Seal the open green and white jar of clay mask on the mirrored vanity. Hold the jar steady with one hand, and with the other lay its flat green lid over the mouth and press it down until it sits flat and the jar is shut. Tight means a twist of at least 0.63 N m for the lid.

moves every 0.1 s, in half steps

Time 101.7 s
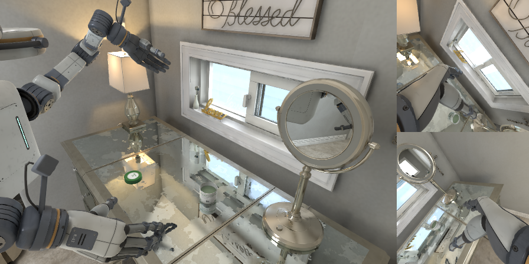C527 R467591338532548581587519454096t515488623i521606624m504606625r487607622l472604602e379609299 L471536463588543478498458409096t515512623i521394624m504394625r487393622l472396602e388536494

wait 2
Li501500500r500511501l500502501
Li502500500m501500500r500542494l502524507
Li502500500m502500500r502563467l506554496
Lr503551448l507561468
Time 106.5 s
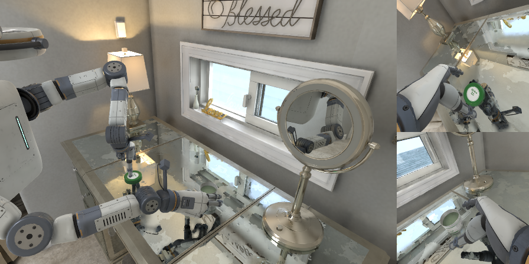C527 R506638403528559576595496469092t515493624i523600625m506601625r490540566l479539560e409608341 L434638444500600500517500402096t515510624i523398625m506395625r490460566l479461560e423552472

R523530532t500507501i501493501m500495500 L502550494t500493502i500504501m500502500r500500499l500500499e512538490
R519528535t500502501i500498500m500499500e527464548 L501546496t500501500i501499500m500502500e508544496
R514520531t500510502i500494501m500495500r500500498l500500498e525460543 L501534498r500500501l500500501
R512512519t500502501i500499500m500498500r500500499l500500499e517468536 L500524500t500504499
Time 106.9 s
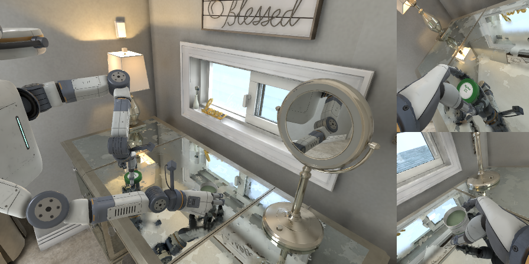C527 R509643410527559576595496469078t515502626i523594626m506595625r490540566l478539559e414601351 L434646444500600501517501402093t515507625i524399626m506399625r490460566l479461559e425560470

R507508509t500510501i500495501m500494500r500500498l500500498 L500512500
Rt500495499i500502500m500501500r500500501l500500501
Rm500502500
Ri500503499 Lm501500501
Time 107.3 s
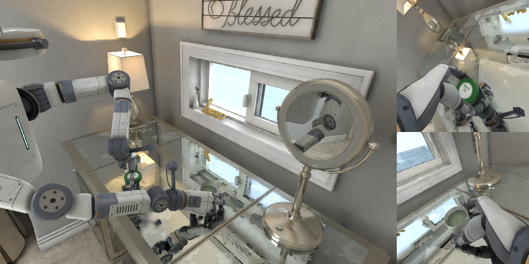C527 R510644410528559576595496469081t515499625i523595626m506595625r490540566l478539559e415599354 L434647444500600502517502402094t515507624i524399626m506399625r490460566l479461560e425561469

Rt500501499i500497499m500493500 Lt500495500i500505500m501507501
R500502500t500509500i500490500m500488500 Lt500489500i500511500m501513501
R500504500t500510500i500489500 Lt500489500i500511500
Rt500508500i500495500 Lt500489500i500510500m500513501
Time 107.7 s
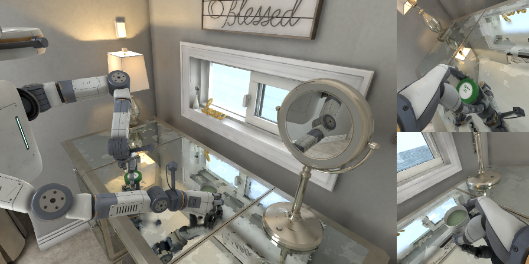C527 R510644410528559576595496469063t515507625i523585626m506584625r490540566l478539560e415599354 L434646444500600502517502402077t515500624i524410626m507405625r490460566l479461560e425560469

Rt500502500i500497500 L501506498t500488500i500510500m500512500
Rt500502500 Lt500488500m500512500
Rt500501500m500498500l501500500 Lt500498500i500499499m500499500
Rt501511499i500494500m500493499r500500498l501500498 Lt501482500i499507500m500502500r500500498l500500499
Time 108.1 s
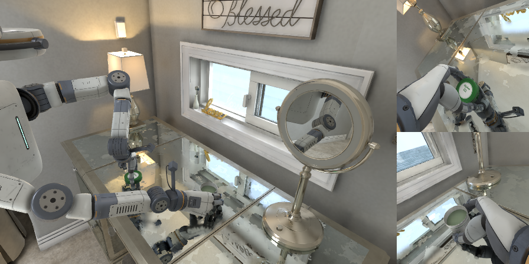C527 R510644410528559576595496469060t515509625i523584626m506583625r490540566l479539560e415599354 L435646444500600501517501402068t514495624i524413625m507413625r490460566l479461560e425560469

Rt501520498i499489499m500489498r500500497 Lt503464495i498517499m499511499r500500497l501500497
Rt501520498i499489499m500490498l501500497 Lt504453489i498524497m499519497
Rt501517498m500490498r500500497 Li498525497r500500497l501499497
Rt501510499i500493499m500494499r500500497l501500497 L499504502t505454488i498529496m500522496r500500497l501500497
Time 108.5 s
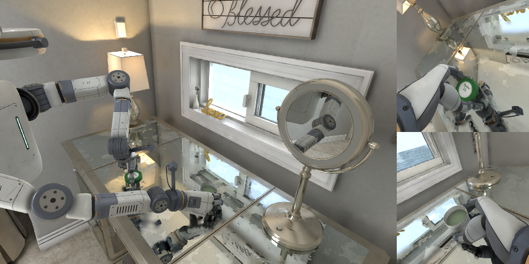C527 R510644410528559576595496469056t515511625i523582625m506581625r490540563l479539556e415599354 L435646443500600500517500401064t514491624i524413625m506413625r490460562l479461556e425560470

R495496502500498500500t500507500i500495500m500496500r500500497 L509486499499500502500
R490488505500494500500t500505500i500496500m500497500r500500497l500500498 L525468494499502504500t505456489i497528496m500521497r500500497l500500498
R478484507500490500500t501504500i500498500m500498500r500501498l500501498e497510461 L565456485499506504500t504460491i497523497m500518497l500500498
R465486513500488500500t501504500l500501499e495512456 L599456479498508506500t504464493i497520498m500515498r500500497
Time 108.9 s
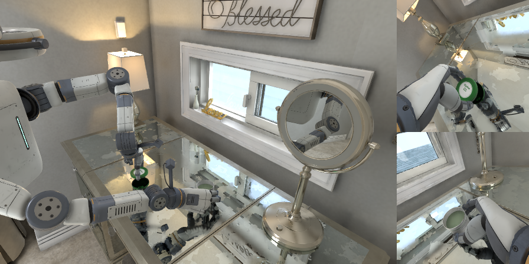C527 R506642412524559577596496474056t515510625i523582625m506580625r490540559l479540554e415601349 L444640441498600500514500401064t514492625i524413625m506414625r491460559l479461553e425557468

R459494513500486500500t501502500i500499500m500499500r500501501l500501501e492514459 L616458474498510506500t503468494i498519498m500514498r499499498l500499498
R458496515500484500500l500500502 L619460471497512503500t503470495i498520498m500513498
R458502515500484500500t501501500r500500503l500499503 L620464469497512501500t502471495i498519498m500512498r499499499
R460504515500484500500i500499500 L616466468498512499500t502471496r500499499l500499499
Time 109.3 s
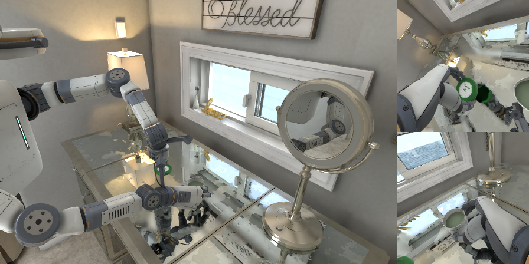C527 R497641415515559579599496484056t515510625i523582626m506579625r490541562l479540556e413603342 L470631435494600498507498400064t515493624i524414625m506414625r490459557l479460552e430556457

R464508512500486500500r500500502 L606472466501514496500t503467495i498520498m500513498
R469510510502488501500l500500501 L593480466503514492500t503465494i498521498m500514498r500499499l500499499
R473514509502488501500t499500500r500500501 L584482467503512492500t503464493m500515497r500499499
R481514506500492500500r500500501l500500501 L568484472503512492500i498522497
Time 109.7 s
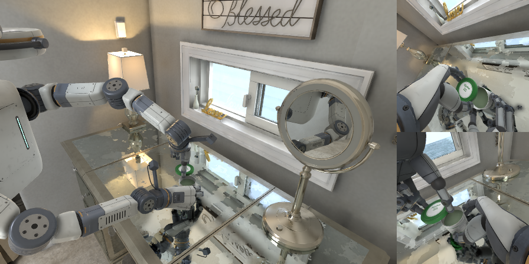C527 R491644417508559581600496493056t515510625i523582626m506579625r490541563l478540557e412603338 L490626428497600500497499400064t515493624i524414625m506414625r490458556l478459551e433560439

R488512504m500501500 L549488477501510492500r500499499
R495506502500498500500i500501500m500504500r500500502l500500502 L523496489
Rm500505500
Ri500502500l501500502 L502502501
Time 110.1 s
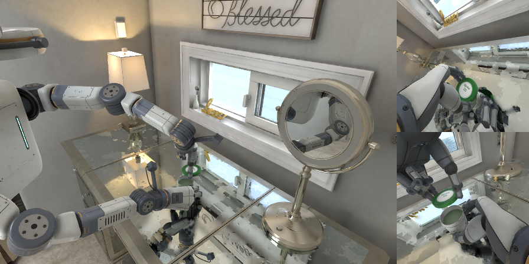C527 R490644418507559581600495495058t515510625i524583626m506583625r490541565l478539559e412603338 L494625426500600500494500400064t515493624i524414625m506414625r490457556l478458551e433562431

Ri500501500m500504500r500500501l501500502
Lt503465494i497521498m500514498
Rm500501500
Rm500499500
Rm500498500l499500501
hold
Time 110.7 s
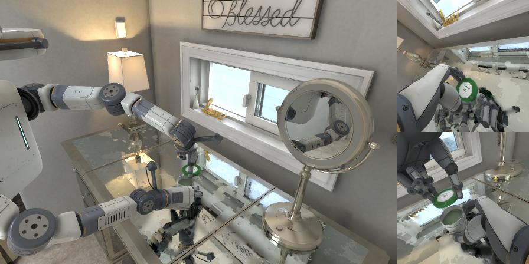C527 R490644418507559580600495494059t515510625i524584626m506584625r491541566l479539560e412603338 L494626426500600500494500400064t515493624i523414625m506414625r490457556l478458551e433562431

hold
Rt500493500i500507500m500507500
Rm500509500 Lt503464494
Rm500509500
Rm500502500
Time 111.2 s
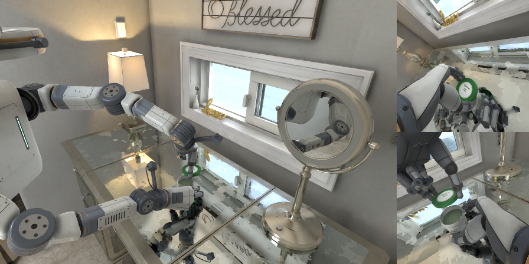C527 R490645418507559580600495495073t515503625i524590626m507592625r491541566l478539560e412604338 L494625426500600500494500400064t515493624i523414625m506414625r490457556l478458551e433562431

Rm500499500l499500500
Rm500498500
Rl500500499
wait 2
Rt500498500i500502500m500501500
hold
R499504502
R499504508 Lt502464493
R500502513
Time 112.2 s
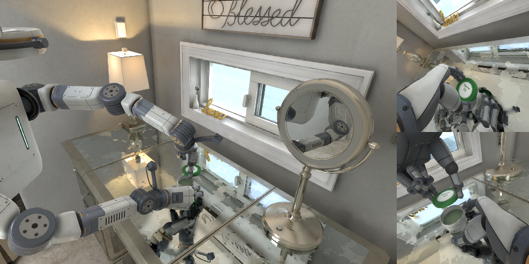C527 R490645418507559580600495495076t514501625i524592626m507592625r491541566l479539559e412603338 L494625426500600500494500400064t515493624i523414625m506414625r490457556l478458551e433562431

R500502513
R498504510
hold
Rl500500501
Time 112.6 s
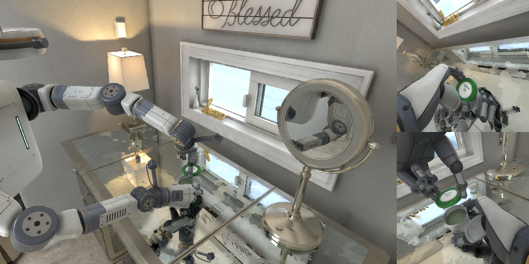C527 R490645420507559580600495495076t514501625i524592626m507592625r491541566l479539560e412604340 L494625426500600500494500400064t514492624i523414625m506414625r490457556l478458551e433562431

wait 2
Rt501509500i500490500m500489500
Rt501511500i500489500m500488500
Rt500510500i500489500m500488500
Rt500510500i500494500
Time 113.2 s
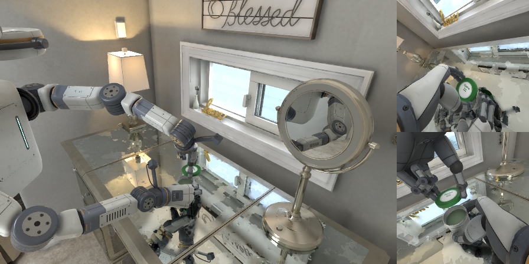C527 R490645420507559580600495494058t515509625i524583626m507581625r491541566l479539560e412604340 L494626426500600500494500400064t514492624i523414625m506414625r490457556l478458551e433562431

Rt500498500i500500499m499500500 Lt503465494
Rt501514498i499493499m499493498r500500499l500500499
R500504500t502532494i499485498m499485496r500500497l500500497
Rt504546487i498477496m499478493l501500497
